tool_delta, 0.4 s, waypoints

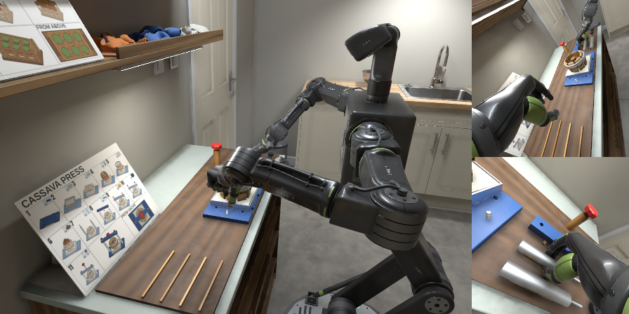R 78 673 1366, -1 100 1, -96 -1 27, 19, tips 15 28 124, 24 62 126, 6 63 125, -10 40 65, -21 39 58. L -19 461 779, -9 97 24, 32 26 -91, 12, tips 15 -27 124, 15 -66 126, 7 -43 74, -10 -40 66, -21 -39 59. Base. Camera 699, 0 40 91, 100 0 0

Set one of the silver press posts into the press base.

R500500500500500500484t504534485i498481493m499485492r500500496l501501497 L500500500500500500518t500516502i500484502m498495523r500500500l500500500 B500500500
